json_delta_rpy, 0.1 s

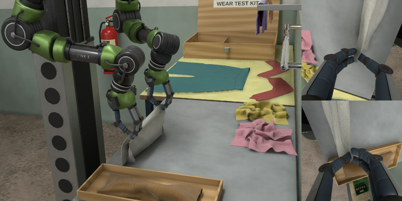R 211 -205 920, 24 0 -97, 97 -7 24, 0, tips 0 -8 145, 12 6 147, -12 5 146. L 243 48 920, 24 0 -97, -97 5 -24, 0, tips 0 19 143, 12 3 144, -12 2 144. Base. Camera 628 -1185 1405, -32 89 -34, 95 32 -5

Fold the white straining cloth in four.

{"right": {"position": {"x": -5.1, "y": -0.4, "z": 8.5}, "rotation": {"roll": -0.3, "pitch": -0.7, "yaw": 0.7}}, "left": {"position": {"x": -8.8, "y": -0.1, "z": 9.1}, "rotation": {"roll": -0.1, "pitch": -0.7, "yaw": 0.5}}}
